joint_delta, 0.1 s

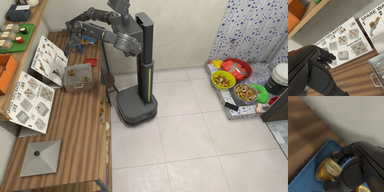R joints 71 68 -101 50 62 -64 101, 432 -704 28, 0 0 -100, -21 -98 0, 39, tips 12 12 105, 20 63 106, 5 63 105, -8 34 55, -18 32 50. L joints 151 39 -122 108 104 -69 62, 487 140 436, 0 0 -100, -100 0 0, 81, tips 13 10 103, 18 -89 104, 3 -90 105, -11 -90 102, -24 -88 86. Torso joints 741. Base. Camera 476 1242 1266, -25 -55 -80, -91 42 0

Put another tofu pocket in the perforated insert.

R500500500500500500500485t501505499i500499500m500499500r500500500l501500499 B500500500
